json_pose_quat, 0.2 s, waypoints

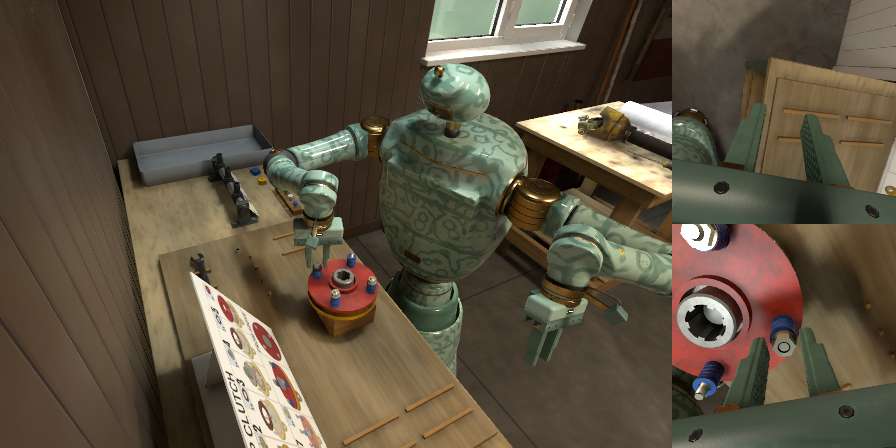R 485 -81 172, 0 0 -100, 77 -64 0, 28. L 400 413 220, 30 15 -94, 91 -35 24, 32. Base. Camera 988 414 832, -60 -52 -61, -69 72 5
{"right": {"position": [0.485, -0.081, 0.172], "rotation": [0.000, -0.906, -0.423, 0.002], "gripper": 0.028}, "left": {"position": [0.400, 0.413, 0.220], "rotation": [0.026, 0.803, 0.570, 0.171], "gripper": 0.032}, "base": [0.000, 0.000, 0.000]}

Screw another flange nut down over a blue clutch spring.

{"right": {"position": [0.485, -0.081, 0.171], "rotation": [0.004, -0.806, -0.592, 0.001]}}
